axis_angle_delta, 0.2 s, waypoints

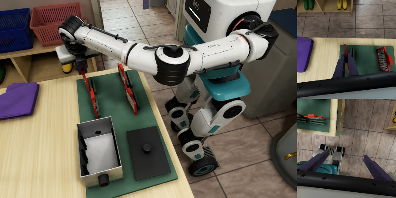R 300 -221 274, 0 0 -100, 0 -100 0, 128. L 604 6 119, 9 -41 -91, -98 -20 0, 11. Base. Camera 513 690 669, -17 -64 -75, -97 26 1

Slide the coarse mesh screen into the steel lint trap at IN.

right position: 0.0 0.0 0.0
left position: -0.1 1.3 4.6; rotation: 0.00 0.00 1.00 3.5; gripper: 0.0
base: 0.0 0.0 0.0
